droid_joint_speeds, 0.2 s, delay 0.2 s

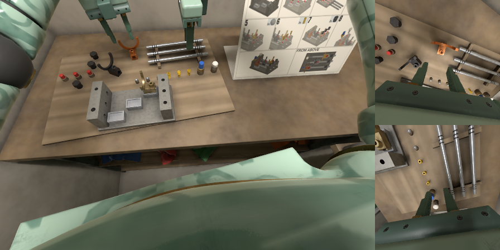R joints 115 24 -101 80 135 -105 4, 576 -127 960, 0 0 -100, 99 -11 0, 30. L joints 96 3 -61 46 111 -129 -93, 657 81 959, 5 -2 -100, 6 -100 2, 47. Torso joints 242. Base. Camera 166 -15 1253, 39 -10 -91, -25 -97 0

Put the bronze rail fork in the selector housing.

[0.00, 0.01, 0.00, 0.01, 0.00, 0.00, 0.00, 0.73, -0.03, 0.00, -0.01, 0.02, -0.06, 0.06, -0.02, 0.58, 0.000, 0.000, 0.000, 0.00]
